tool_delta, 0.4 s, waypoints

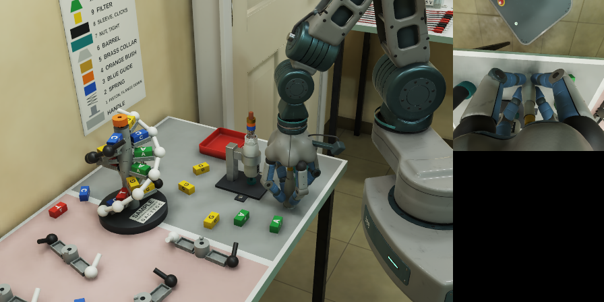R 117 689 957, 0 100 0, -94 0 -33, 19, tips 0 -19 156, 19 0 157, 0 19 157, -19 0 157. Base. Camera 727, -2 52 86, 100 3 0

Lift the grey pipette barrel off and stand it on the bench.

R499500504500500500485t500507496i483500492m500485492r516500492 B500500500
